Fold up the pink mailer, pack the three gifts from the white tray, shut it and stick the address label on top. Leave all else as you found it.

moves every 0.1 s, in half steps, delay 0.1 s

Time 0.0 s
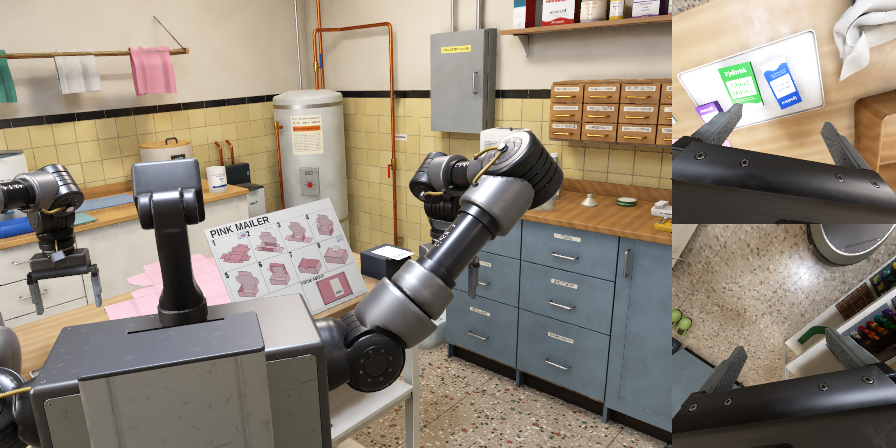C516 R554626526500600500403500476110e573543467 L346621530500600500403500477109e334545467

hold
R500496500 L500496500
R500488500e500488500 L500488500e500488500
R500476500e500476500 L500476500e500476500
R500464500e500464500 L499464499e500462500
R499454499e499456499 L499454499e501456499
R499442499e496448496 L500442500e504450498
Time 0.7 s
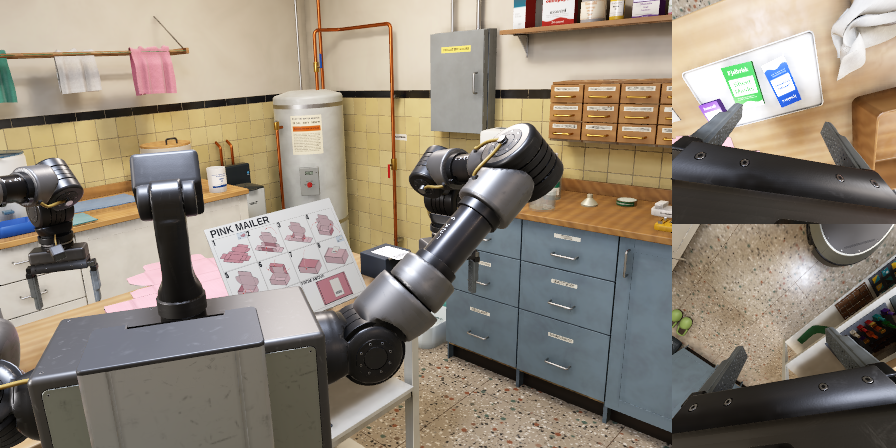C516 R554622526500600500403500476110e573539467 L346617530500600500403500476109e334541467

R500446500e497450497 L501446499e503452500
R500452500e500454500 L501452499e500454500
R500456500e501456501 L500458500e499456501
R500454500e500454500 L499456501e500454500
R500454500e500454500 L500454500e500454500
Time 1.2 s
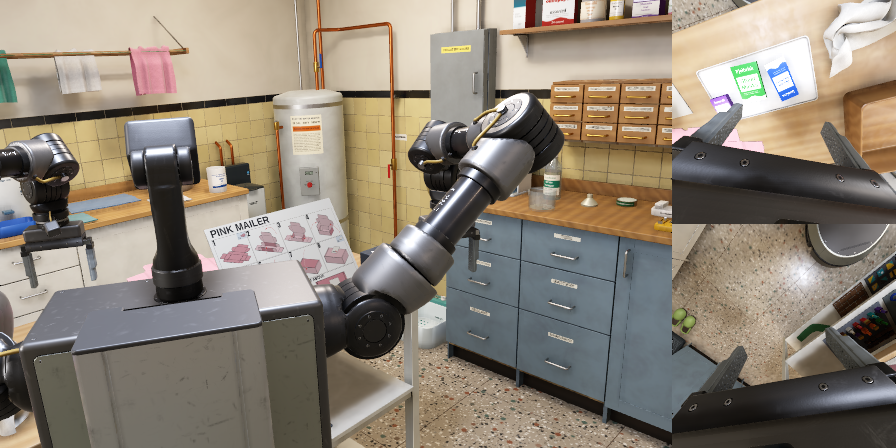C516 R554608526500600500403500476110e572525467 L346603530500600500403500476109e335527467

R500454500e500454500 L500452500e500454500
R500452500e500454500 L500452500e500454500
R500454500e500454500 L500454500e500454500
R500454500e500454500 L500454500e500452500
R500454500e500454500 L500456500e500454500
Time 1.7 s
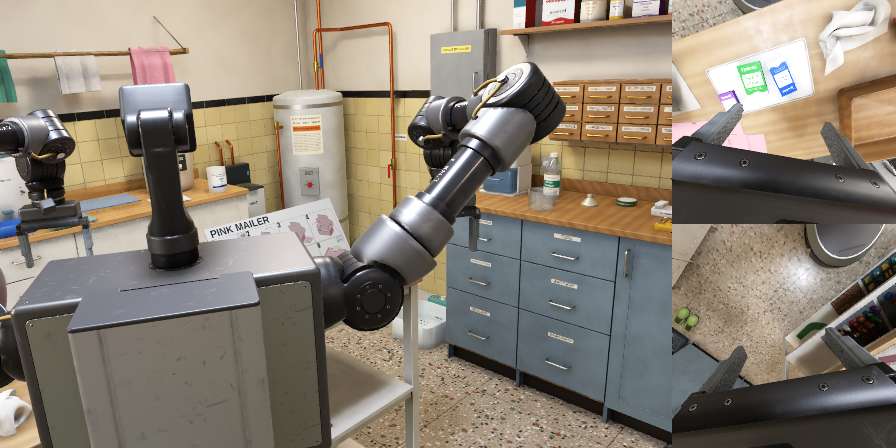C516 R554596526500600500403500476110e572513467 L346591530500600500403500476109e335516467

R499456499e500456500 L499456499e499456499
R499456499e500456500 L499456499e500456500
R500456500e500456500 L500456500e500456500
R500454500e500456500 L500456500e500456500
R500458500e501458501 L500458500e499458501
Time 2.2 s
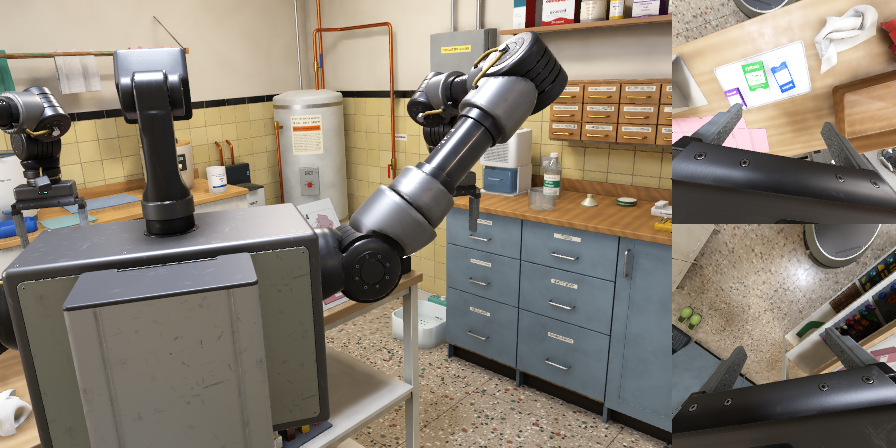C516 R554585526500600500403500476110e572502467 L346580530500600500403500476109e335505467

R500464500e504460501 L500464500e496460502
R500476500e506470503 L500476500e493468502
hold
hold
hold
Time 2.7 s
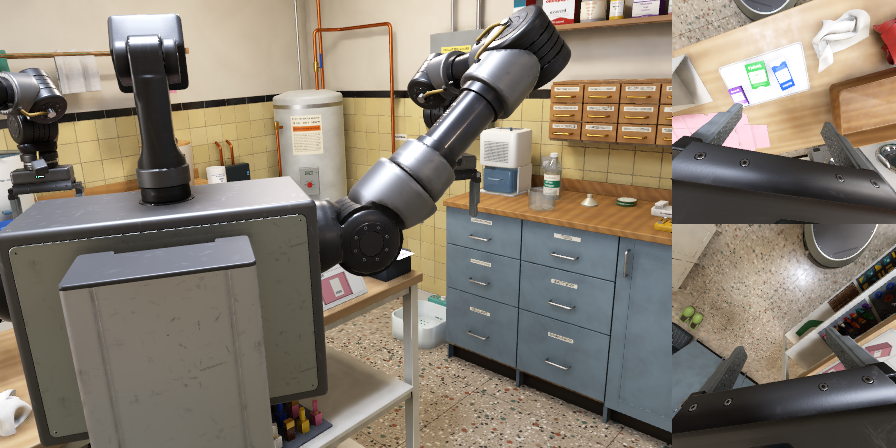C516 R554579526500600500403500476110e573497467 L346574530500600500403500476109e334498468

hold
hold
R517540478507486520460 L508512494499532501460
R526584462513470539460 L516528488500564503460
R501620463518454554460 L526536483499582504460
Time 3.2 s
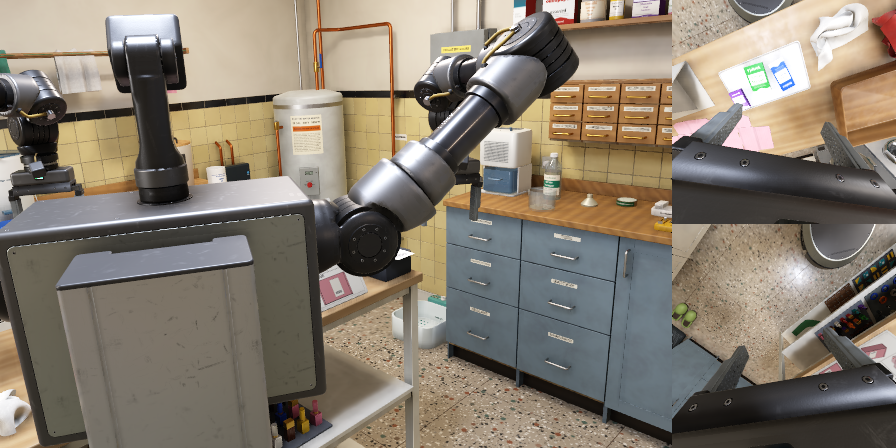C516 R556586523488599503406490468090e584508460 L346578529500600499400500496109e334499468

R461624481521444554460e583654465 L532530483500584503500
R411616500524436548500 L526534486500584503460e492506500
R375596513526434540500 L518538486499584501468e489508501
R352570520529432534500 L513538485499582501500e487510502
R352550520530434530500 L520532483500580500500e485516502
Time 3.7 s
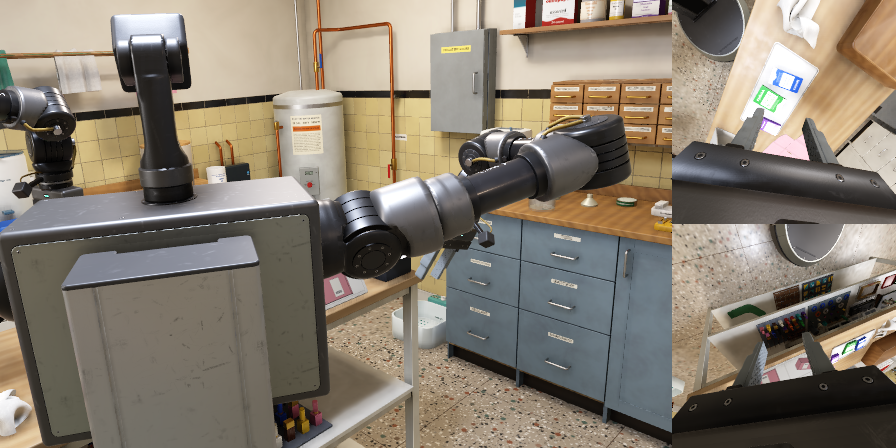C516 R535612523448585504445470422050e597541462 L353586525497600501422497563049e332500468

R361534517531436525500e483688587 L527526482501576501500e486514501
R366522514531438523500e459674598 L530524482501572501500
R360506511535434518500e441620606 L527524482501572501500
R347498505539428514500e429568614 L523528480500578500500e486518504
R340488498544420511500e418526623 L522528476500582500500e483520504
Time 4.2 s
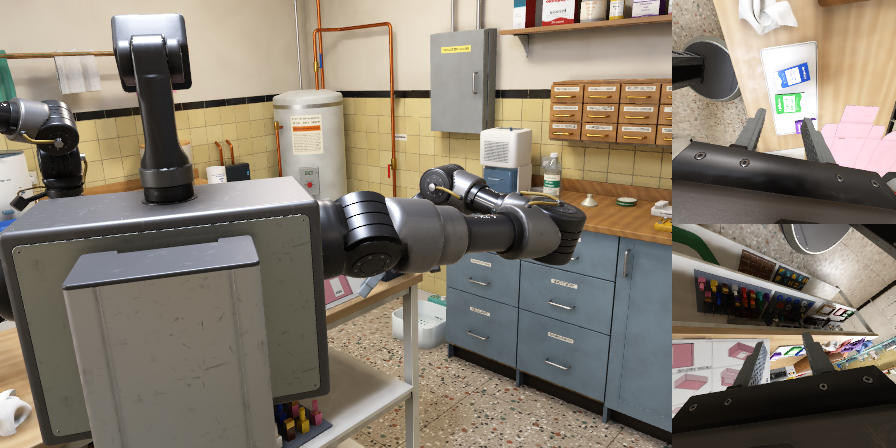C516 R505617525435575493495487401050e590573481 L360591521497600503469496595049e330502468

R342478492548416506500e408492628 L526528475500582500500e486514501
R359474486552414502500e401460624 L529524475503582500500e493504496
R379474479554414497500e396430614 L533524473504582501500e493502496
R400474476556412492500e393408600 L533522470506582500500e493502496
R418476480556414486500e391388585 L531520469504582498500e493502496
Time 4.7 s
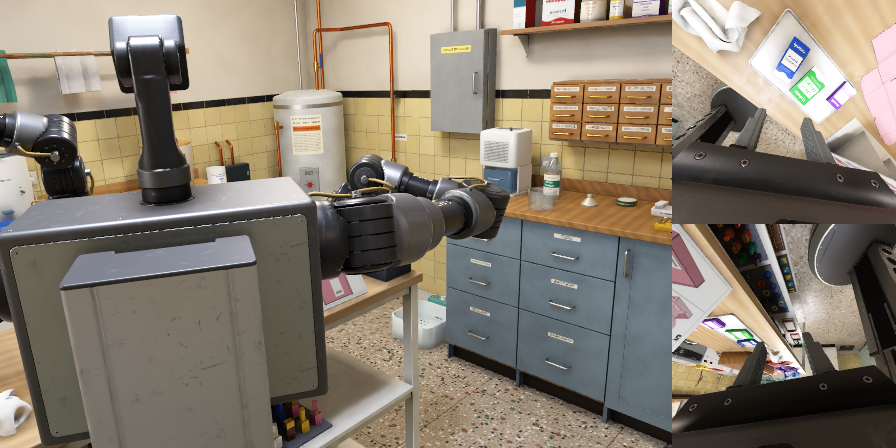C516 R469613522443580480563526427050e567570511 L366598515499600507539494592049e327505468

R441478487557416479500e388374566 L530520467504582498500
R467480497558420472500e390356544 L532520467506582500500
R492476512558422466500e393340519 L534518466507582501500
R515470525557424458500e394334498 L535516464508582500500
R521470527546442464500e416362483 L527510470507564498500
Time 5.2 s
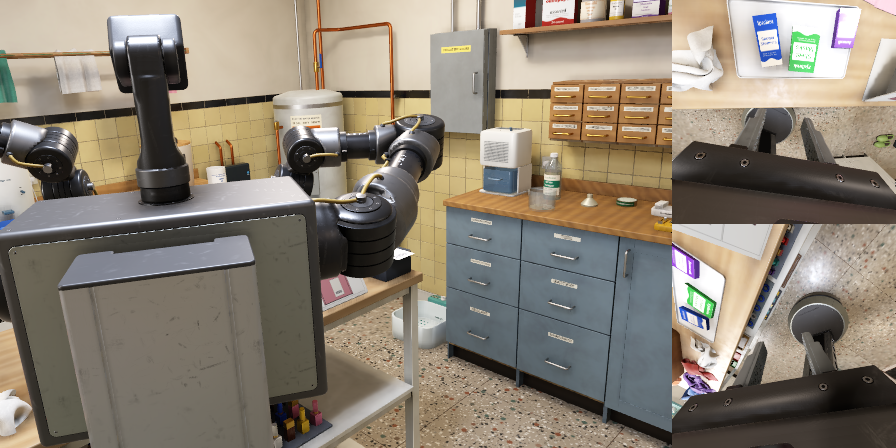C516 R460607523478598497597522509050e535530526 L375603506506599510592491538049e326506467

R515482516526470478500e454422485 L513506482504534498500
hold
hold
hold
L501500501500500500500
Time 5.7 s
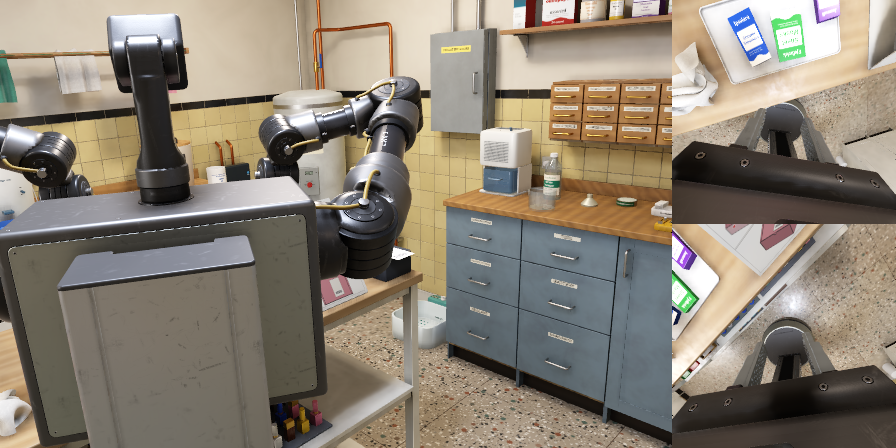C516 R462604525488599506597510523050e529520524 L377604504508599511597489524049e325506467

hold
R496498496 L497500497
R497498497
hold
hold
